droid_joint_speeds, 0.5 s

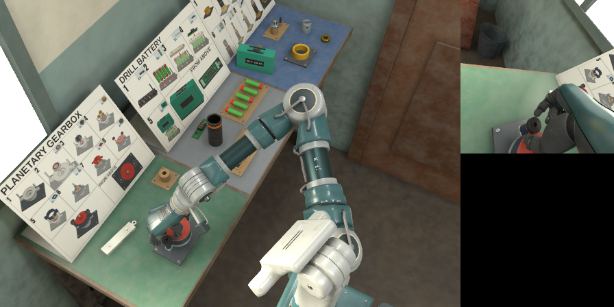R joints 122 54 -133 122 -98 31 -158, 476 -102 87, 1 0 -100, 67 74 1, 18, tips 15 24 124, 16 70 125, 6 44 74, -10 40 66, -21 39 60. Torso joints 668. Base. Camera 38 311 1265, 29 -51 -81, -88 -47 -2

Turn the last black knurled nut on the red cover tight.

[-0.11, 0.05, 0.13, 0.00, -0.04, 0.08, 0.00, 0.90, -0.002, 0.006, 0.000, 0.000, -0.017, 0.000, 0.000, 0.000, 0.000, 0.000, 0.000, 0.000, 0.000, 0.000, 0.000, 0.001, 0.000, 0.000, 0.000]
